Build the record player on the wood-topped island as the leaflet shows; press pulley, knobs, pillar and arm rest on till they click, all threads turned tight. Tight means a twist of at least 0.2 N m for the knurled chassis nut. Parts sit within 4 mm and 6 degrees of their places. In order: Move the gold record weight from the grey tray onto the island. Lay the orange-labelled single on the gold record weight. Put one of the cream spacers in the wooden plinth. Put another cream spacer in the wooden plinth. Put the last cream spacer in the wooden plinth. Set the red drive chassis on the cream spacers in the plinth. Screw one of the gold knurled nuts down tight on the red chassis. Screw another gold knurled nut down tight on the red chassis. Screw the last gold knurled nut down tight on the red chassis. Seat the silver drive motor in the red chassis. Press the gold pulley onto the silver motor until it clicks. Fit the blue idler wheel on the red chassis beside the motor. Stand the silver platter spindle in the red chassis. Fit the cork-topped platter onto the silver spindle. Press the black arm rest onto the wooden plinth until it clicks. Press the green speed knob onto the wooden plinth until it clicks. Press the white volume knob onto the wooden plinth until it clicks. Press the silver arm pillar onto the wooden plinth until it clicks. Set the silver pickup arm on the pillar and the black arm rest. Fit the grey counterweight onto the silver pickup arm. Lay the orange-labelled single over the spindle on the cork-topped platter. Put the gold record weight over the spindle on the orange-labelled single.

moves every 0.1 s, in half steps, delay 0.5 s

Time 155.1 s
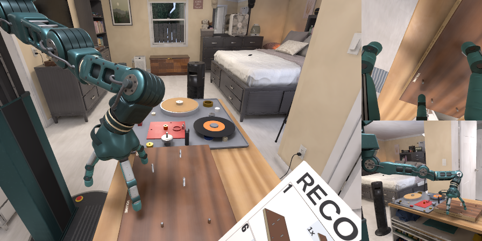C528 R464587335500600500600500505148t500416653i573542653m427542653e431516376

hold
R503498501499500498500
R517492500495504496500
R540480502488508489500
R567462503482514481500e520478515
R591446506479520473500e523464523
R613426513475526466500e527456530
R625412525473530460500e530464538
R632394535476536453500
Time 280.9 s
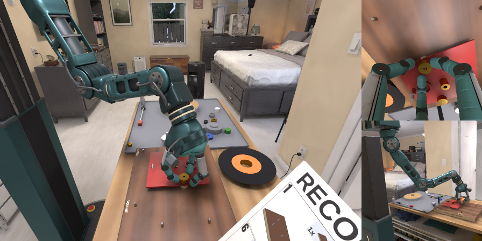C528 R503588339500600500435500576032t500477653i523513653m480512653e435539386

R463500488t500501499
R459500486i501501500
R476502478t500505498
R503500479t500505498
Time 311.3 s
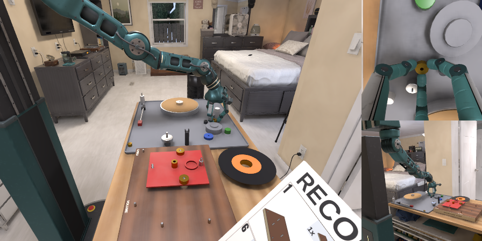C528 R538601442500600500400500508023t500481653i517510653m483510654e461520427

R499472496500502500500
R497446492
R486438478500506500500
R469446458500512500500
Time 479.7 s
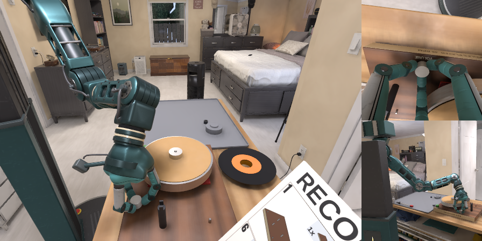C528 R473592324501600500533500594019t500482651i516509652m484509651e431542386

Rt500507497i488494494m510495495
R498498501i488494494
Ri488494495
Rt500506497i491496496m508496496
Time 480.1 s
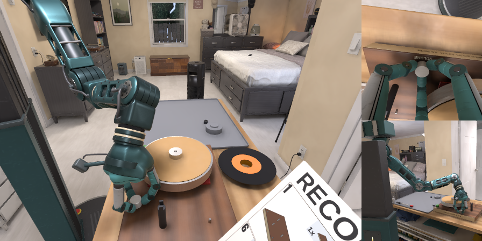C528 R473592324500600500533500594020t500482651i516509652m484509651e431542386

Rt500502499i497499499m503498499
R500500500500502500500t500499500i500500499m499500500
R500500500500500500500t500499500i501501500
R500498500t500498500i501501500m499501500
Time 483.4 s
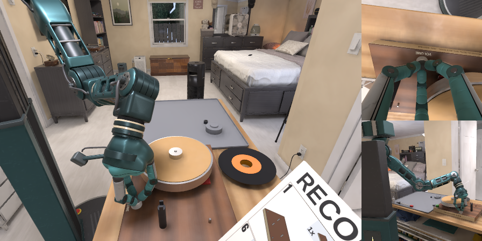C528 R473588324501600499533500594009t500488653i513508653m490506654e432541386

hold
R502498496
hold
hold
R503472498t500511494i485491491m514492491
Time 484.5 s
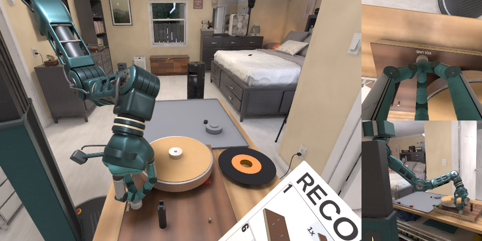C528 R474585323501600499533500594000t500493651i507504650m494503651e432541386

R509498621501478502500
R509500629501476502500
R509502631501474502500
R509504631501474502500
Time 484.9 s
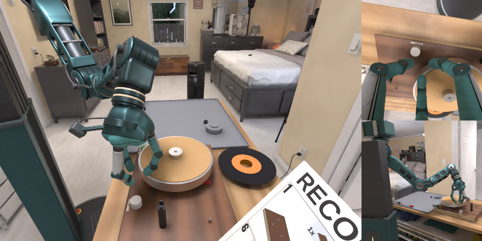C528 R474574331501600499529500596034t500474653i521512652m479512653e433541387

R509508629501476502500
R511514628503476501500
R510522626503476501500
R508528613502478499500
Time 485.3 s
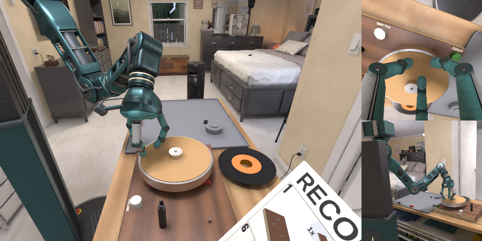C528 R476574355500600499513501599037t500473653i523513653m477513652e430549401

R505530598502482499500
R504524574503486501500
R503518551501490502500
R502510525
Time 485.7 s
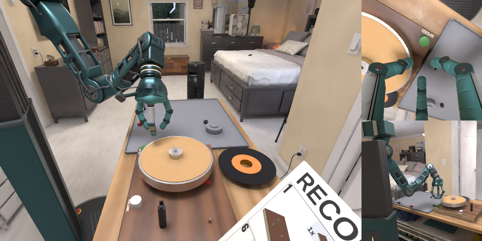C528 R478575379500600499497501600037t500473653i523513653m477513652e426555414

R503504508502498499500
hold
hold
B500500501
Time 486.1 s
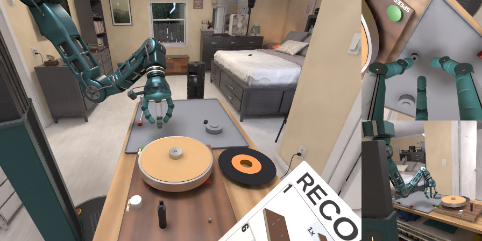C528 R480581400500600499483501599037t500473653i523513653m477513652e421557423

B500500509
B500500525
R499500503 B500500543
B500500557
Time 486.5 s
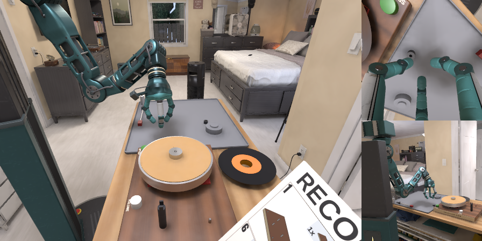C528 R480582402500600500482500598037t500473653i523513653m477513652e420558424

B500500567
R499500503 B500500571
B500500570
B500500563
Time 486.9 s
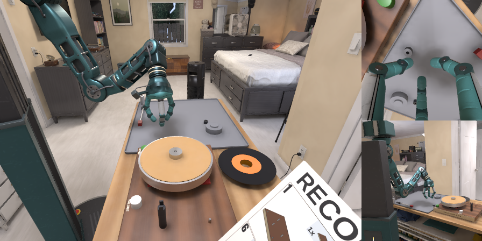C528 R481582407500600500477500597037t500473653i523513653m477513652e420558425

B500500553
B500500537
R501500497 B500500519
B496500505
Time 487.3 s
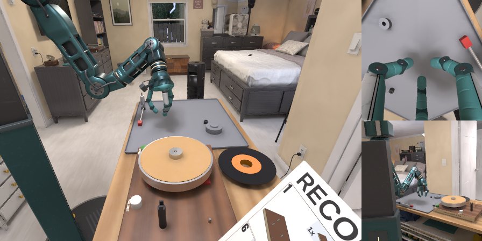C528 R481582428500600500459500591037t500473653i523513653m477513652e418558434

B486500499
B473500498
R496496493 B461500499
B450500500
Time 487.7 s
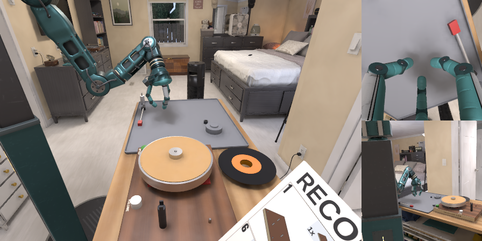C528 R478582442500600500448500585037t500473653i523513653m477513652e415558441

B442500500
B436500500
B433500500
B432500500
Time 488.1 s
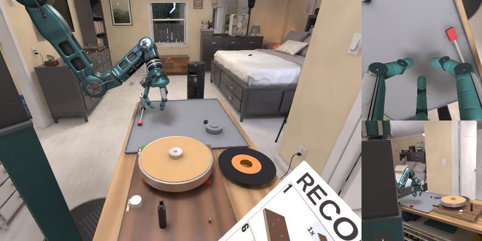C528 R474582438500600499447500585037t500473653i523513653m477513652e411558437

B433500499
B438500499
B445500500
B455500500
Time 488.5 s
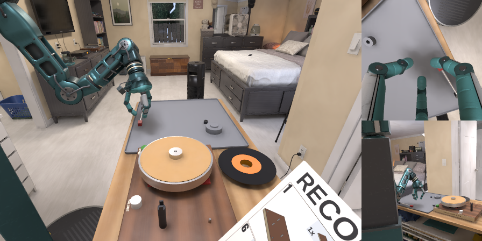C528 R458582418500600500447500585037t500473653i523513653m477513652e397558419

B466500500
B479500500
B492500499
B499500493
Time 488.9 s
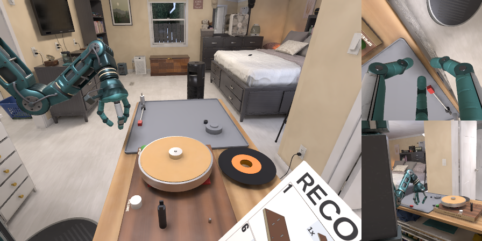C528 R443582399500600500447500585037t500473653i523513653m477513652e379558398

B501500483
B500500470
R499500496 B500500459
B500500448
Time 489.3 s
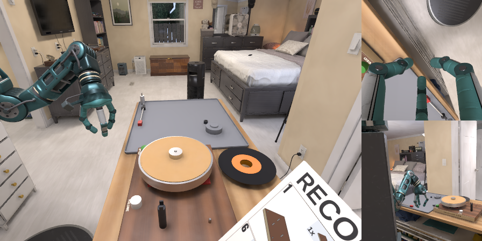C528 R433581387500600500447500585037t500473653i523513653m477513652e370558387

B500500439
B500500431
R503500501 B500500426
B500500420
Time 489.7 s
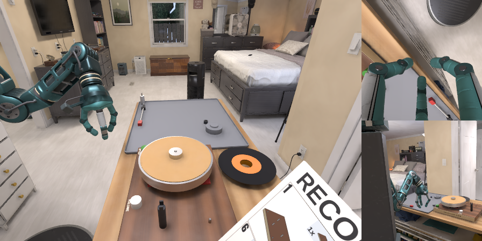C528 R435582384500600500451500587037t500473653i523513653m477513652e371558385

B500500417
B500500416
B500500418
R498500501 B500500420
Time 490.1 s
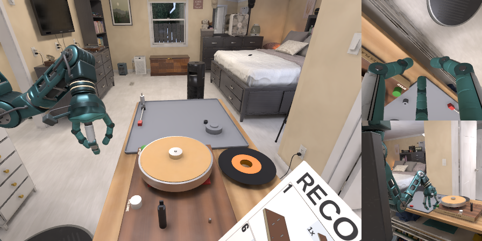C528 R436582362500600500469500595037t500473653i523513653m477513652e374558377

B500500424
B500500429
B500500437
B500500447
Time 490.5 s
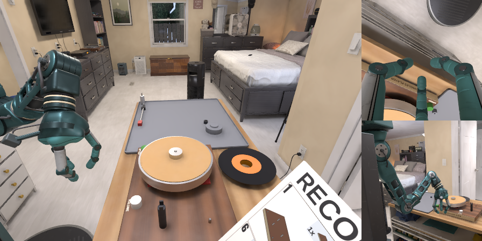C528 R434582340500600500489500599037t500473653i523513653m477513652e376558366

B500500457
R501500502 B500500468
B500500479
B501500491
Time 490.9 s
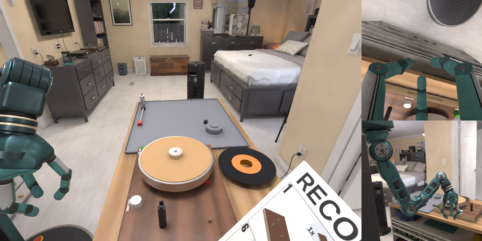C528 R427582317500600500511500599037t500473653i523513653m477513652e376558355

R502500503 B508500498
B520500501
B535500501
B547500500
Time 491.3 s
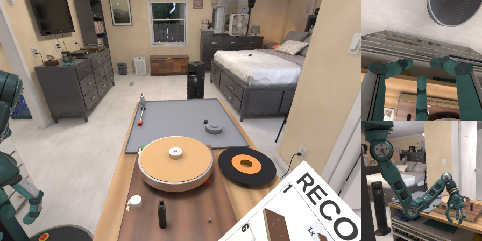C528 R420582304500600500524500597037t500473653i523513653m477513652e374558349

B557500499
R507502500 B563500499
B564500499
B561500499
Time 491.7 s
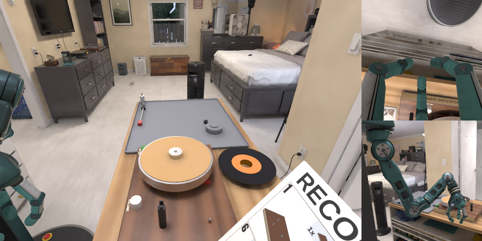C528 R422581304501600500525500597037t500473653i523513653m477513652e378558349

B554500499
B545500499
B532500499
B517500500
